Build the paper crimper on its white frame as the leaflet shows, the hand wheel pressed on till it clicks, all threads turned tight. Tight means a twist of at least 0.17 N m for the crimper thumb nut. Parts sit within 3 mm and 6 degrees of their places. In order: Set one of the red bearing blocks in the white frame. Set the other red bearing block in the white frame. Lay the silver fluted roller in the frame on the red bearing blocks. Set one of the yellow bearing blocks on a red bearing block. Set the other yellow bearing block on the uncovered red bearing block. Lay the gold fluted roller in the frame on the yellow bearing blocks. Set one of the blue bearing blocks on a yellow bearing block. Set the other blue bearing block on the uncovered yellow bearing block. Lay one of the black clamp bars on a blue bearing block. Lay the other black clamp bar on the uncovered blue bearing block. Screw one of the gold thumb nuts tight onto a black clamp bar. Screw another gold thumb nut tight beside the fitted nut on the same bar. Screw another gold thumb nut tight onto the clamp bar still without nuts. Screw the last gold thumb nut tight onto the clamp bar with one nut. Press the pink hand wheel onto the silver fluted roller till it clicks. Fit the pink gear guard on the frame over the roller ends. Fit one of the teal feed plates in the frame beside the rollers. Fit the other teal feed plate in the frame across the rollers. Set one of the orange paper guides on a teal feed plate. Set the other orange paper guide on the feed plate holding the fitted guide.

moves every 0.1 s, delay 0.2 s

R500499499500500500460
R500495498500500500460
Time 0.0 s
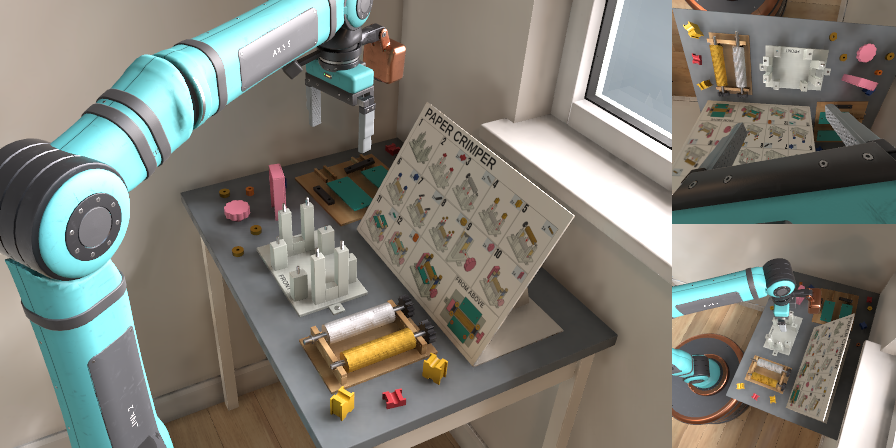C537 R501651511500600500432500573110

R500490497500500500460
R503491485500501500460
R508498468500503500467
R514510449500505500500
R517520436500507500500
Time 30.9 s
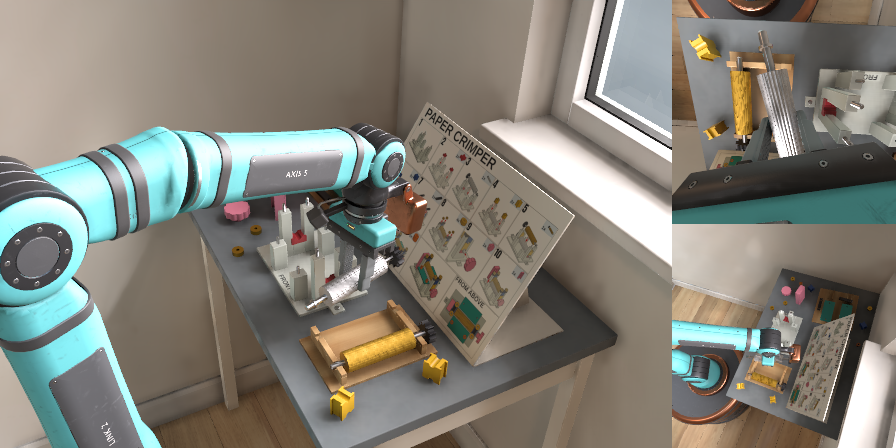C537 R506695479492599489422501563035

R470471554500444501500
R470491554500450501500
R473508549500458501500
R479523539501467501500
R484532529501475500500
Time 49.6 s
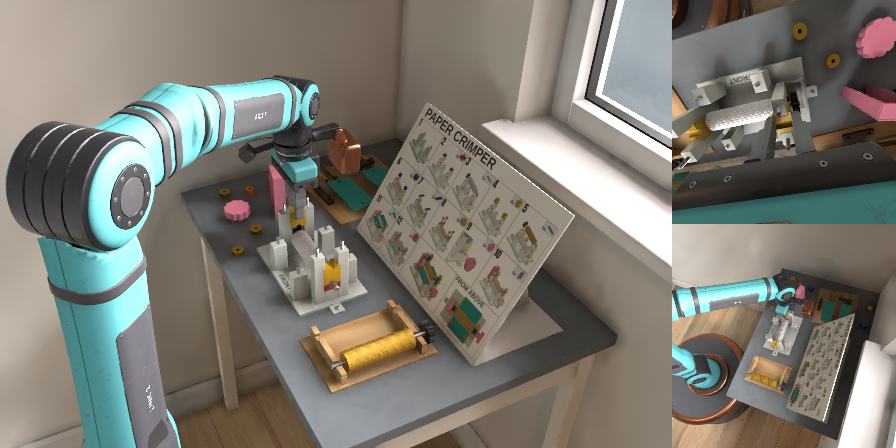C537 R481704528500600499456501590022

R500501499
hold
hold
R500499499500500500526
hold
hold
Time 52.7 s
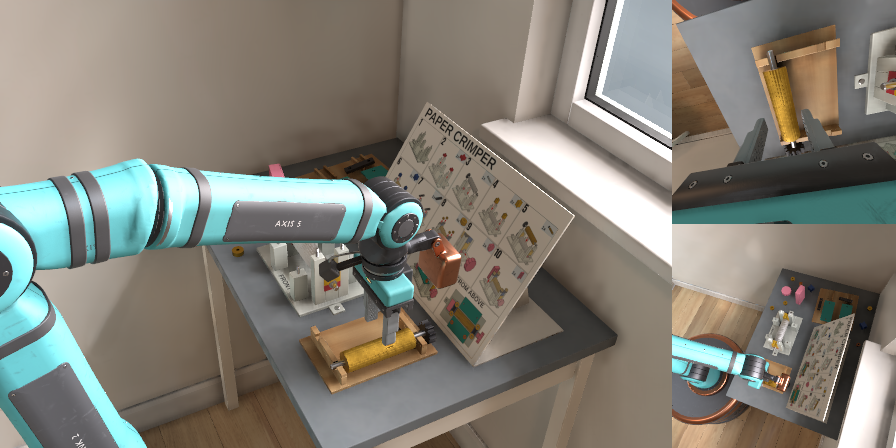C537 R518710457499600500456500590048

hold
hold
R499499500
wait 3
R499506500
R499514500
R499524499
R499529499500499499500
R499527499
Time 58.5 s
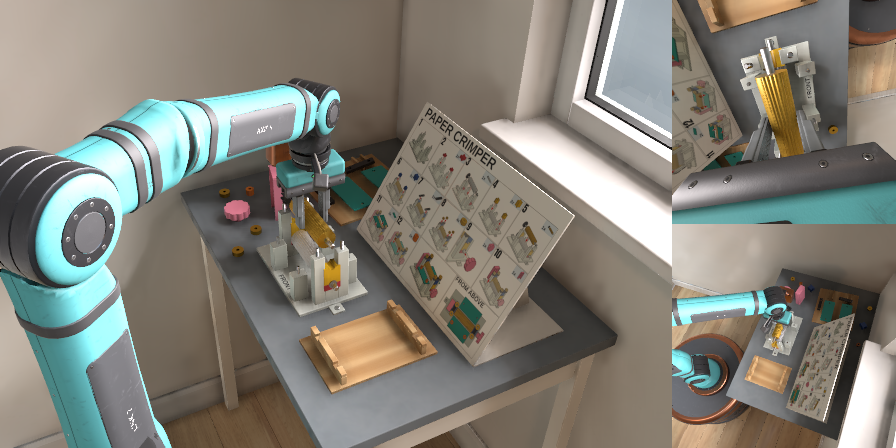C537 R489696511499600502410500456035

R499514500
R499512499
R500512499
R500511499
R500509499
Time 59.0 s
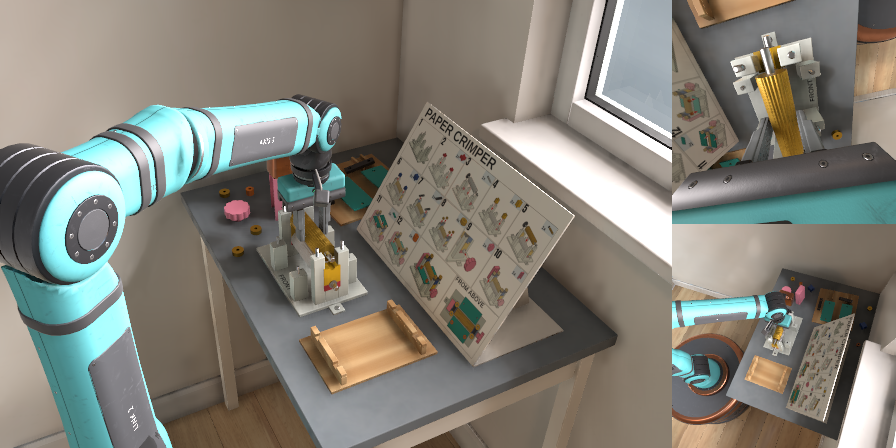C537 R489704511498600503410500456035

hold
R500502499
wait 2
R500495499
R500488499499500499500
R499478499498500499500
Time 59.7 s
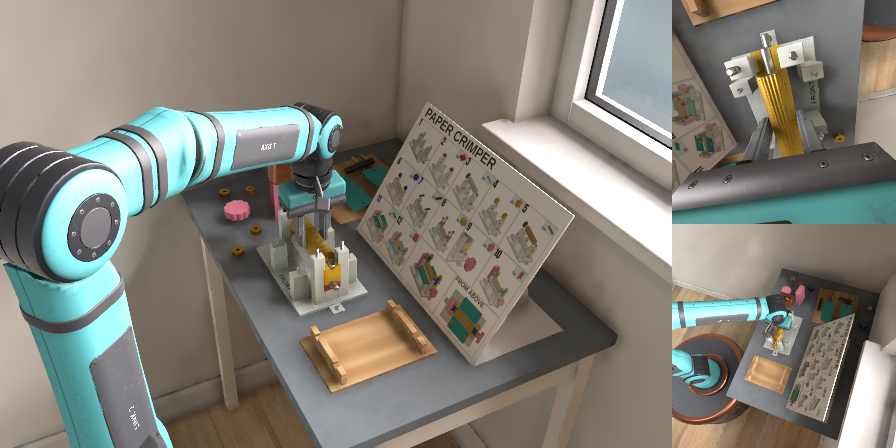C537 R489706511498600503410500456035

R499472499498499499500
R500473499498499499500
R500479499
R500487499
hold
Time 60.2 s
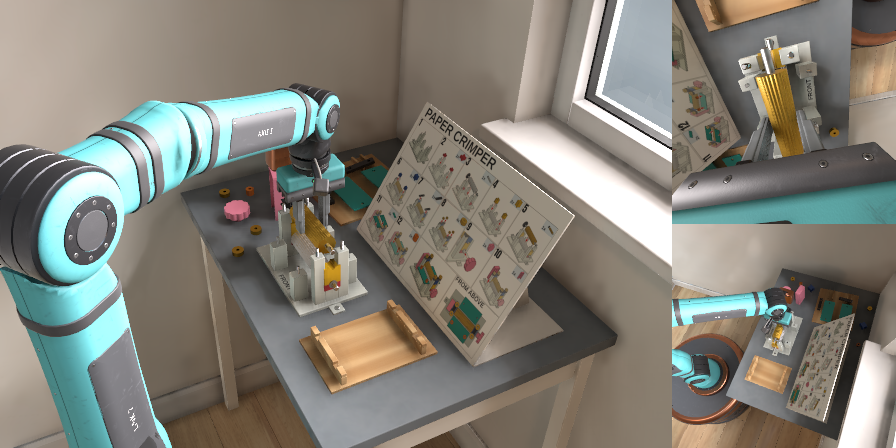C537 R489697511499600501411500455035

R500497499
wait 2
R499499499501501500500
R499501499503501501500
R500508499
R500514499502500501500
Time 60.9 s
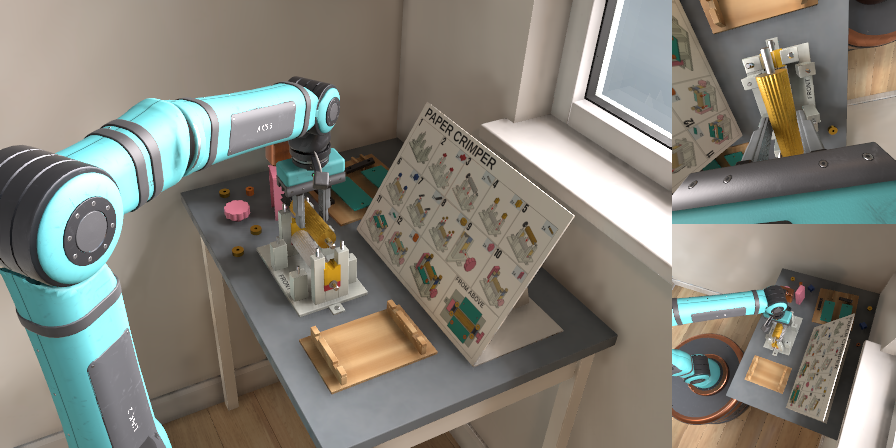C537 R489696511500600500411500455035

R500515500
R499512500
R499510499501500500500
R499511498
R500511499
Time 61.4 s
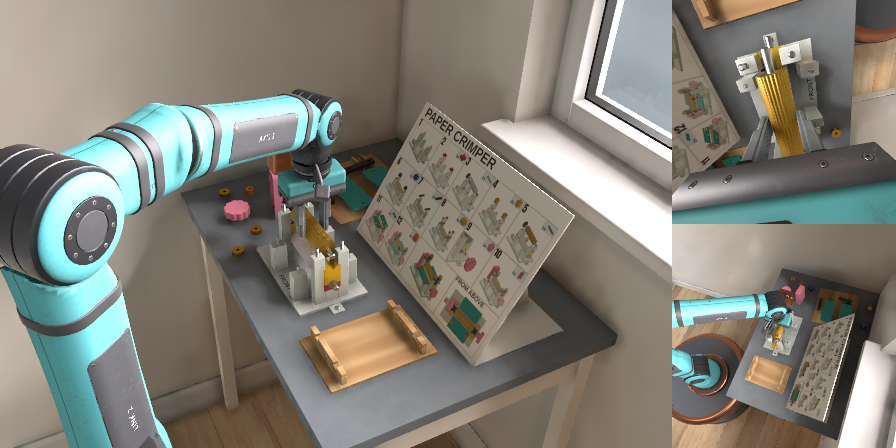C537 R489701512498600503410500456035

R500509500
R500505499
hold
R500499499
hold
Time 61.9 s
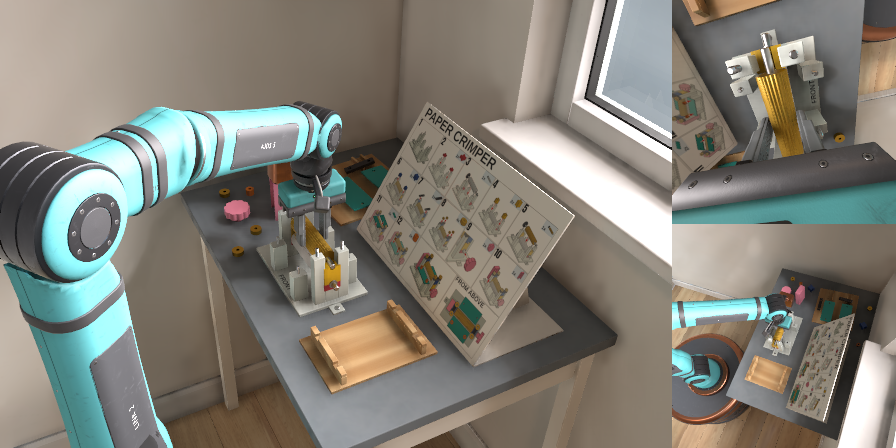C537 R489706512498600503410500456035

hold
hold
R499499499500500500510
R499499499500500500507
hold
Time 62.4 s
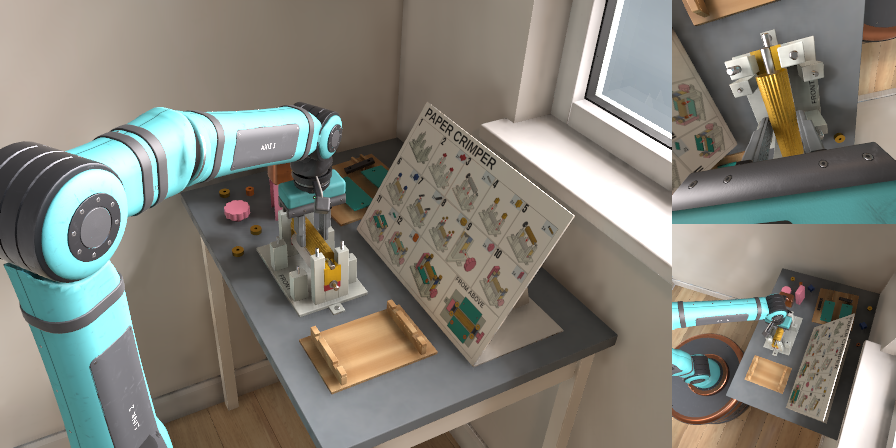C537 R489706511498600504410500456035

R500499499
R500498499
R500490499
R499479500500501500500
R498463507500506500500
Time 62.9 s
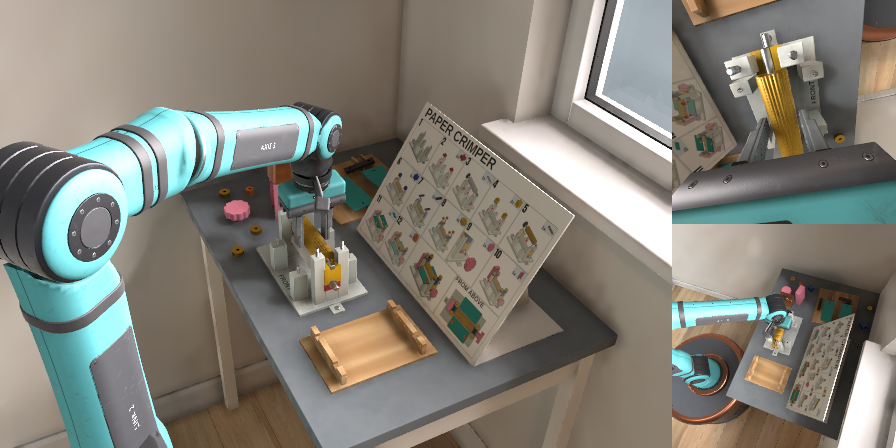C537 R489706511498600503410500456042

R495453517500514499500
R490454534500524499500
R486462549500533499500
R483473562500540498500
R482482567499545498500
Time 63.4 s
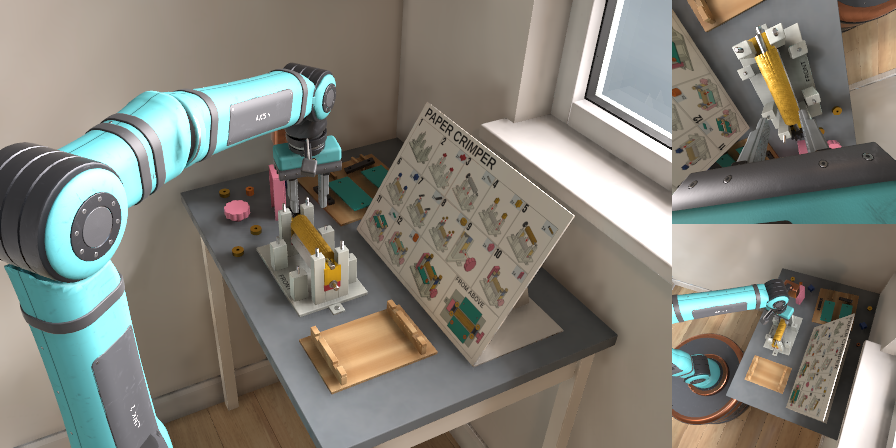C537 R486688522500600503402501480042

R480490568499549498500
R480497568499552498500
R480504567499553499500
R480510566499554499500
R481518564498553499500
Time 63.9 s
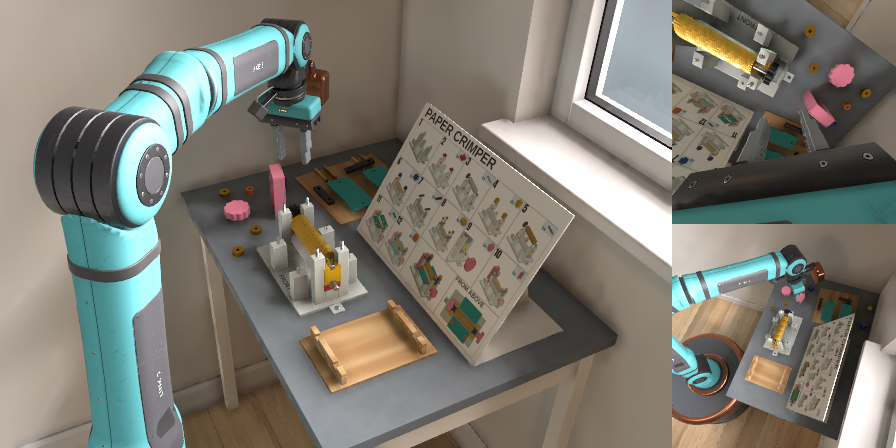C537 R479684549504600500411504545042

R481526561498552499500
R483536556498549500500
R485545548499545500500
R489551536499538500500
R492551523499530500500
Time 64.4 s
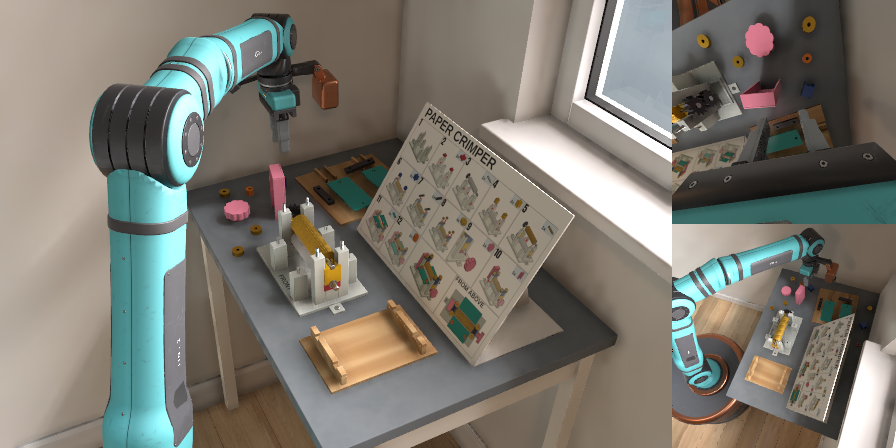C537 R470695577503600493471508595042

R495541512500521501500
R498528504500513501500
R500514500
R500505499
hold
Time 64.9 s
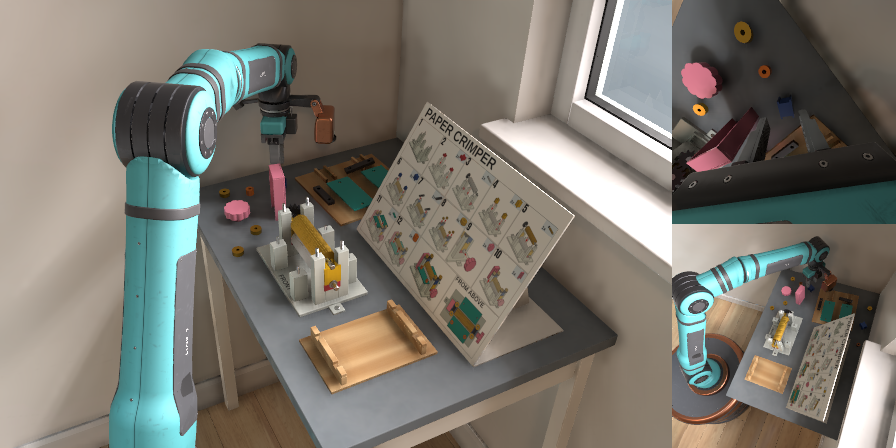C537 R467714586499600491508509599042

hold
hold
R500507499501500500494
R501515499
R501520499
R500517499
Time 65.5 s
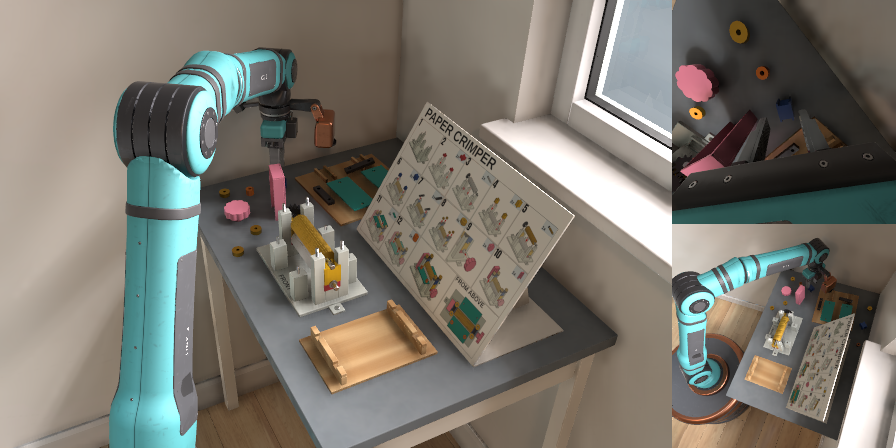C537 R467718586499600492509508599036

R500510498
R500504498
hold
hold
hold
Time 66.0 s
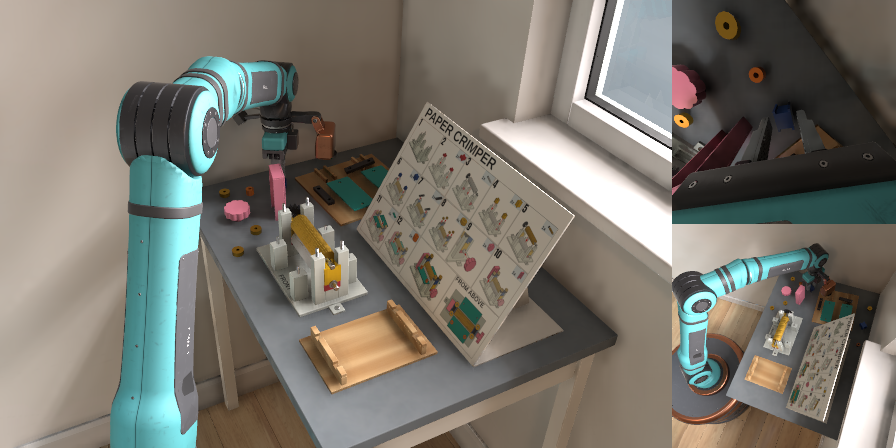C537 R467723586499600492509508599036

R500498499500500500464
hold
hold
hold
R500492499
R500482499
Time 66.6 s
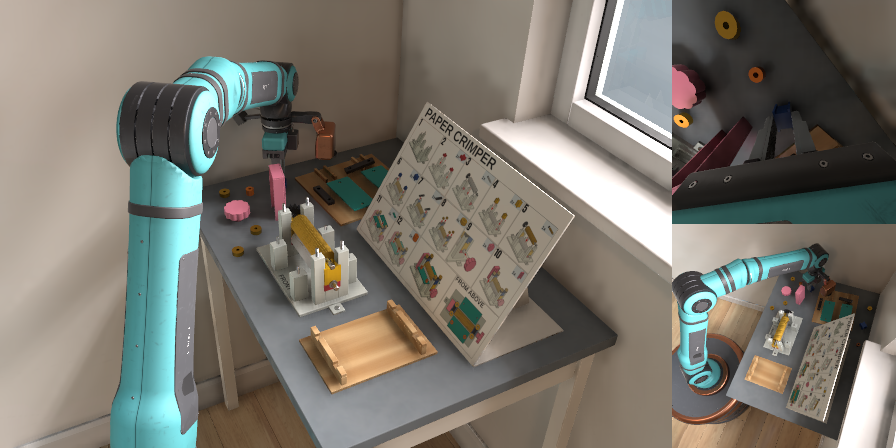C537 R468723586499600492509509599023

R500464496501497499500
R501444492501493499500
R503431483502490500500
R507428473502487500500
R510434459503485500500
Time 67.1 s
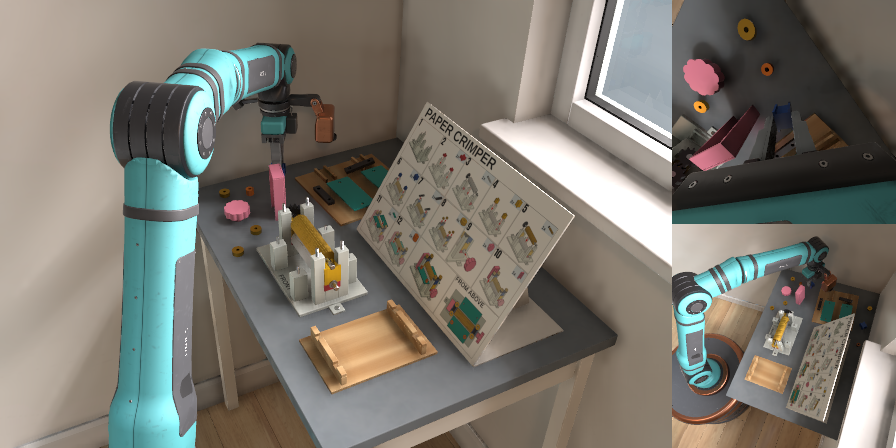C537 R468709585500600492504508600023

R512444448503483500500
R513456437503483501500
R515469431502483501500
R516482426502483501500
R517494424502484500500
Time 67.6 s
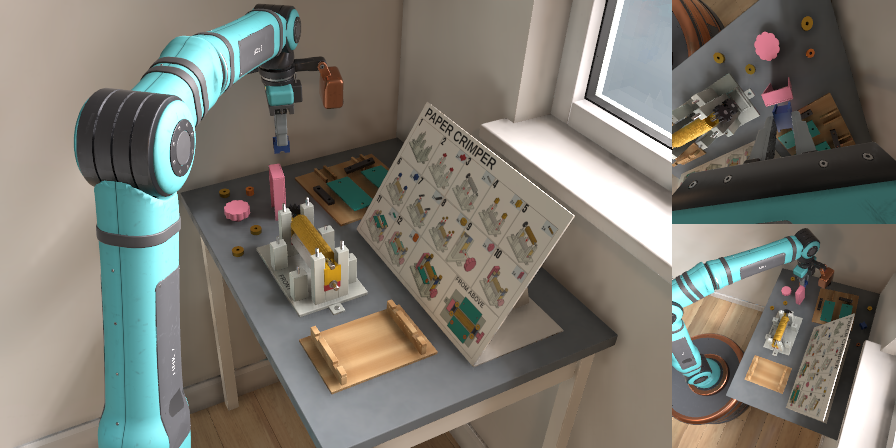C537 R473684564501600497480503598023

R516507427502485500500
R514519434501488500500
R511526451501491500500
R506527472
R502520489
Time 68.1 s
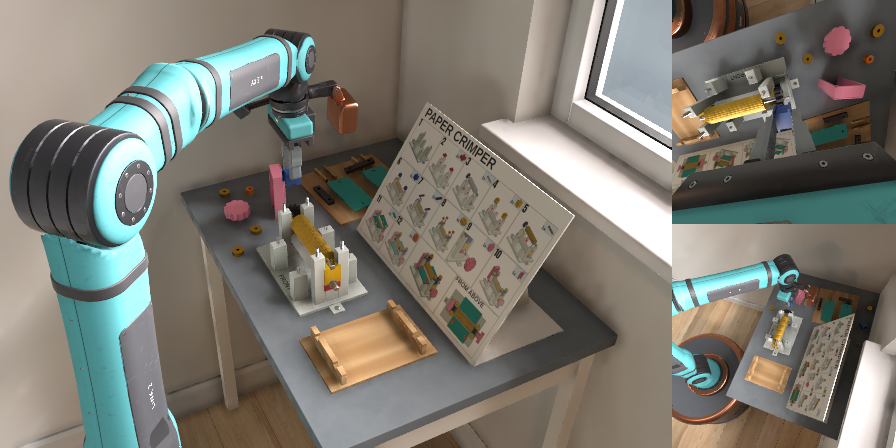C537 R480686533500600500458500591023

R500511497
hold
hold
hold
R500498499499500500500
R500499499497500499500
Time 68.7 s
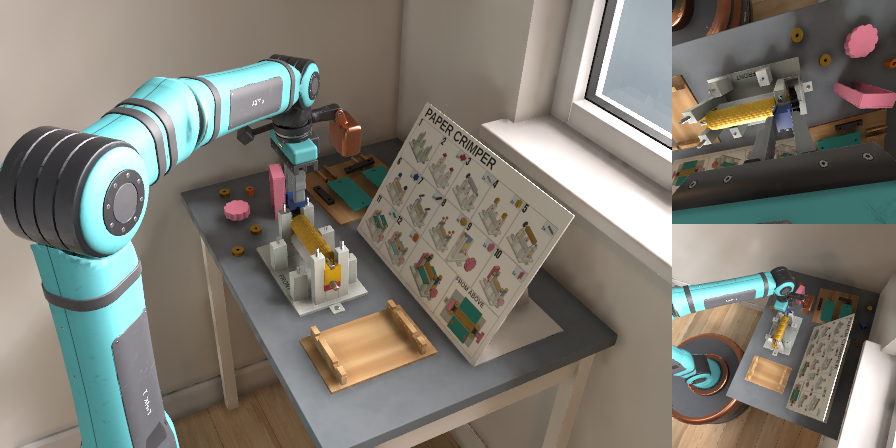C537 R481693528500600501456500590023

R500500499495500498500
R500501499494500497500
R500502499495500498500
R500504499497500499500
R500510499
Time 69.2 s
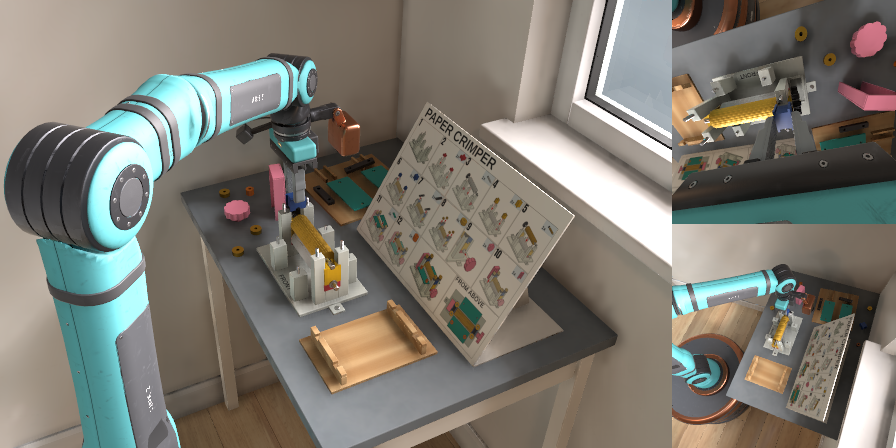C537 R481693528503600495456506589023

R500515499
R500516499
R500512499
R500507498
hold
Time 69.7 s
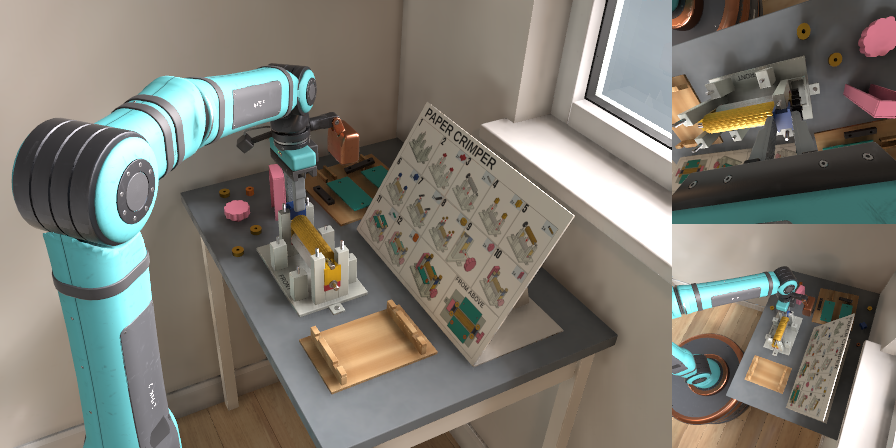C537 R481700528503600493456508589023

hold
hold
R500499499499500500513
hold
hold
hold
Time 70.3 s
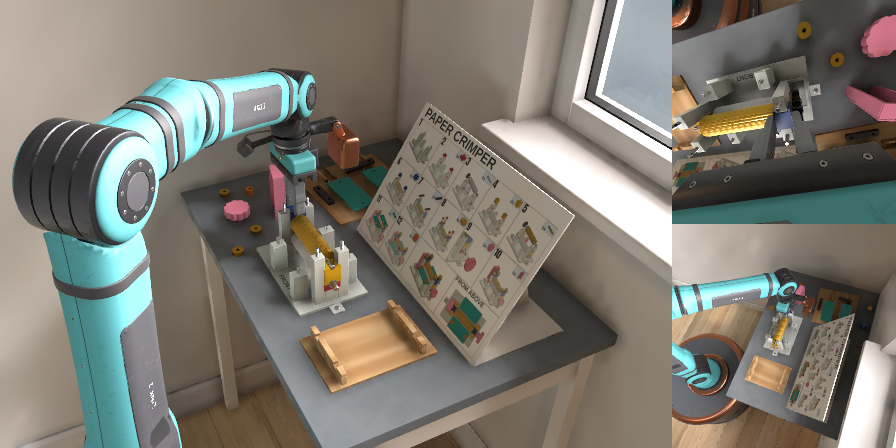C537 R481700528503600493456508589030

R500494499
R500483500500498500500
R507469506500492501500
R520456517499483502500
R534454529498473503500
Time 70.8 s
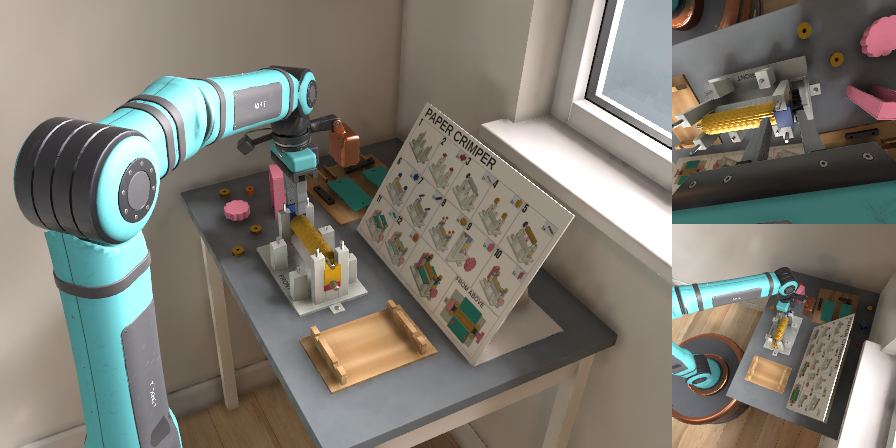C537 R481699528503600492455509589036

R545460539496465504500
R552471545495459504500
R557481548494455504500
R559491550494452503500
R560500550493449502500
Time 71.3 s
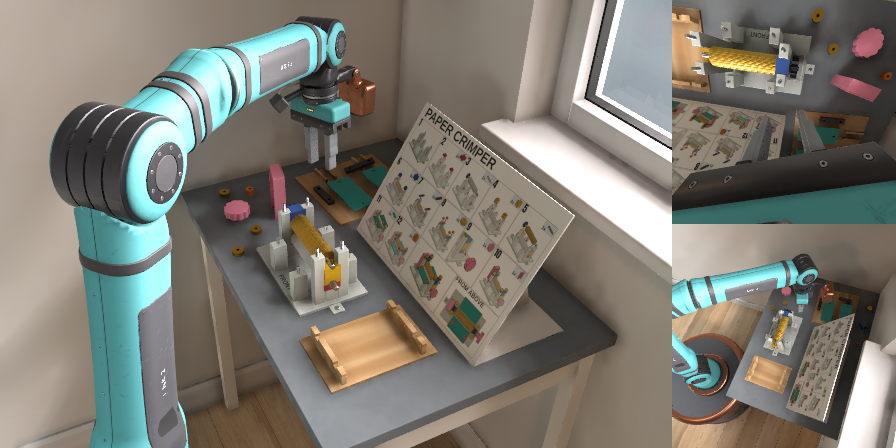C537 R496681542502599489423509563036

R560509550492447501500
R559516549491447500500
R559523548492448498500
R557529547493449497500
R554535545494451496500
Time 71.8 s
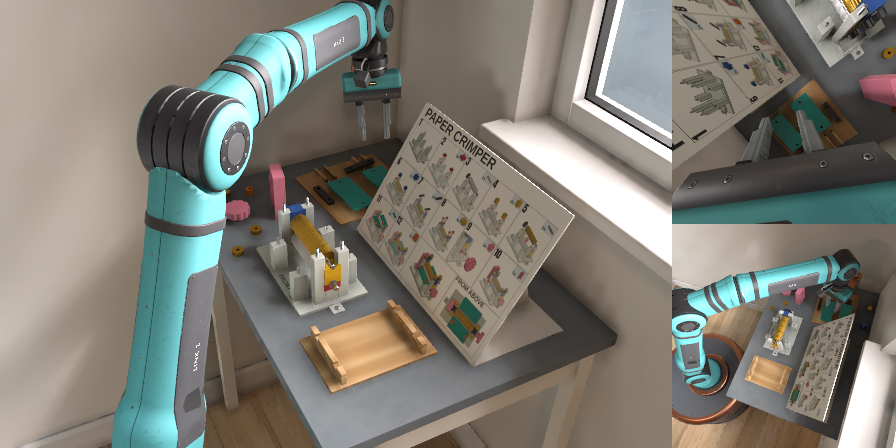C537 R525683567512598481402508481036

R551542543494454495500
R546547539496459495500
R539551533497465495500
R528547524498473496500
R516537514499482497500
